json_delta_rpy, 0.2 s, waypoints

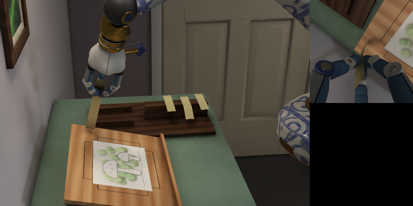R 664 -138 994, 15 -40 -91, 27 90 -35, 0, tips 0 -9 147, 5 4 147, -7 4 146. Camera 864 929 1472, -28 -86 -43, -95 31 -1

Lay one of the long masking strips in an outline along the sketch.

{"arm": {"position": {"x": 11.3, "y": 34.3, "z": -14.3}, "rotation": {"roll": 0.0, "pitch": -0.2, "yaw": 0.1}, "thumb": {"thumb_x": 0.0, "thumb_y": 6.0, "thumb_z": -3.5}, "index": {"index_x": -8.7, "index_y": -5.0, "index_z": -5.1}, "middle": {"middle_x": 6.5, "middle_y": -3.8, "middle_z": -3.7}}}
